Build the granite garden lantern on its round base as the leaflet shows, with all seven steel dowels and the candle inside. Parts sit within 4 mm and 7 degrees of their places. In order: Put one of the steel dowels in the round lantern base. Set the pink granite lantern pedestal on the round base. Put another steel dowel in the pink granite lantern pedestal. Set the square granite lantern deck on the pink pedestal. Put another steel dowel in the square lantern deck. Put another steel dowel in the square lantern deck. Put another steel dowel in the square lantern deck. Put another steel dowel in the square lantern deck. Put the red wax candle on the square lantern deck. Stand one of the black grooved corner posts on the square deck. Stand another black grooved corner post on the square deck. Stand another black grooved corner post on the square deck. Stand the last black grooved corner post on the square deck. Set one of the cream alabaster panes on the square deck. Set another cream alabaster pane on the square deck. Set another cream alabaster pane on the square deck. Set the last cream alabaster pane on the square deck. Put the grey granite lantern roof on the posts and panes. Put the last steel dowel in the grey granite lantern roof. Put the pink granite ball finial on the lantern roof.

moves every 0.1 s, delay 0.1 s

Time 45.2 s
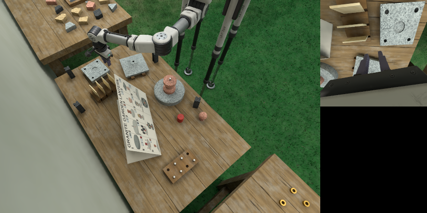C562 R411728447501600500421501562027e495661424

R449516516e457511543
R458525513
R469533509
R483533504
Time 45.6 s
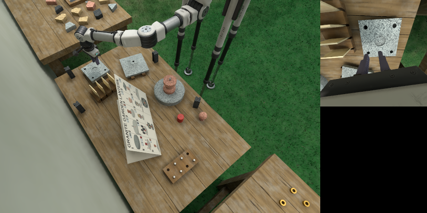C562 R393736453501600500421501562027e480667440

R492525501
R498514499
R500508499
hold
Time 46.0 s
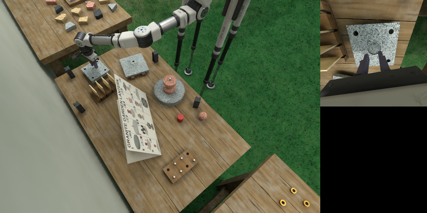C562 R390744454501600500421501562027e478672443

R500502499
hold
R500501500
hold
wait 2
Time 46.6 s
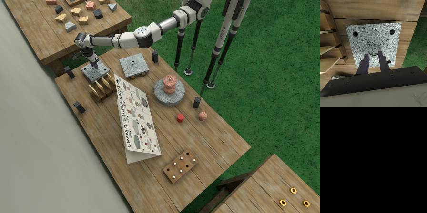C562 R390745454501600500421500562027e478672443

R500500500500500501473
hold
R500500500500500500500
hold
R500500500
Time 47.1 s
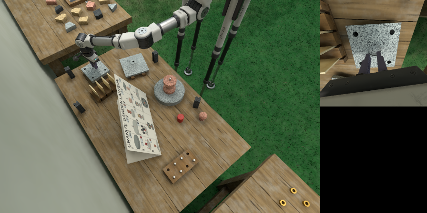C562 R390745454500600500421500562004e479672443

hold
hold
R499503500
R498505500
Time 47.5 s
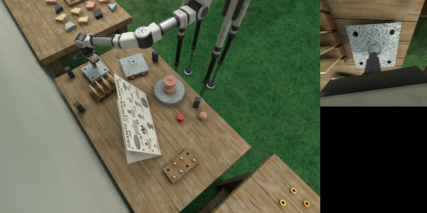C562 R390746454500600500421500562000e479672443

R497506499
R498506499
R498506499499500500500
R499506500
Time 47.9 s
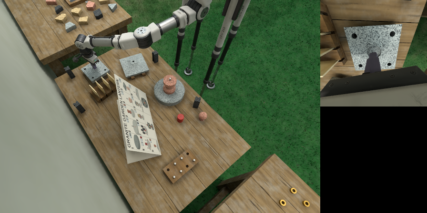C562 R389748453500600500421500562000e478674445

R498506500
R499506500
R499506500
R499506499
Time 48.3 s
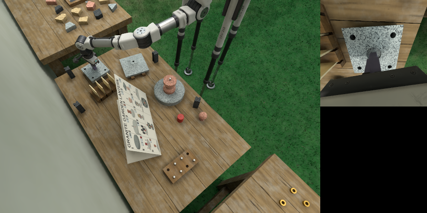C562 R388750454500600499421501562000e477675446

R499506500
R500505500
hold
hold
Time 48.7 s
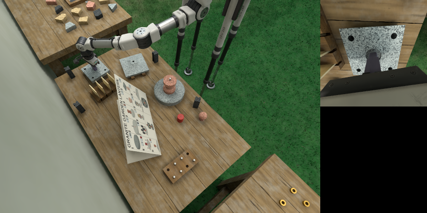C562 R388752454500600499421501562000e477676447

hold
hold
R500500499500500500540
R500499499
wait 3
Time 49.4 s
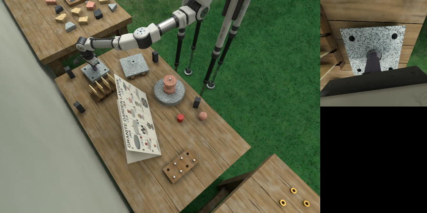C562 R388752453500600499421501562000e477676446

hold
hold
R500498501
R500490501e499491499
R500479500
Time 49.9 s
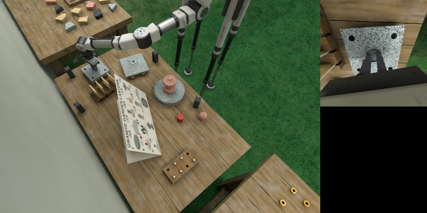C562 R388752454500600499421501562019e477675446

R501460499
R502443499
R510437497e511466480
R520440494e519466472
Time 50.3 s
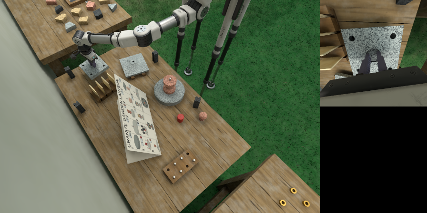C562 R389735453500600499421501562019e479666442

R533449489e530469463
R542456486500501501500
R549462484
R550463484500501500500
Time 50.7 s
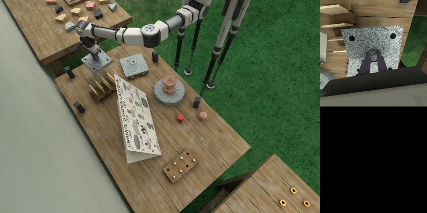C562 R404719448499600499422500562019e493657426

R551465485e545478468
R551466485500501500500e546477472
R551465484500501500500e548479475
R551466484e547483479
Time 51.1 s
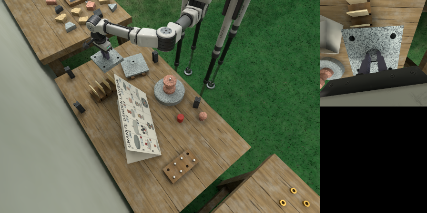C562 R424708441500600499422500563019e512649414

R551467484501501500500e549483482
R552469484e552485484
R553471484500501500500e553487487
R555474483500501500500e554489490
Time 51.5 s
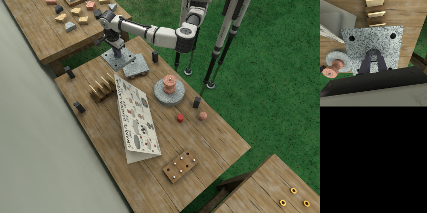C562 R445697435500600500423500564019e532644407

R555479483500502500500e557493492
R556482482e558495495
R557486482500501500500e558497499
R557489482e560500502
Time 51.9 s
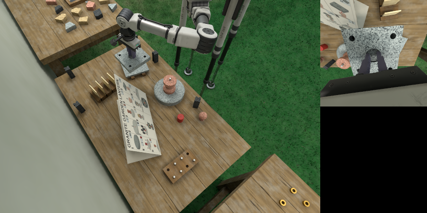C562 R467692428500600500425500566019e555642405

R557493482500501500500e561505505
R557496482e560507509
R557499482500501500500e560510513
R557502482e560512517
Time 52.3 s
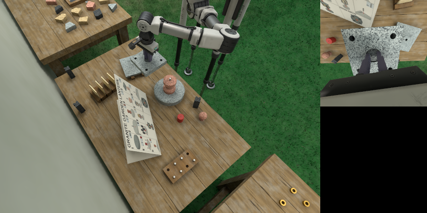C562 R489692420500600500425500567019e579645408

R557505482500501500500e558513521
R555508483
R545519486
R533528489
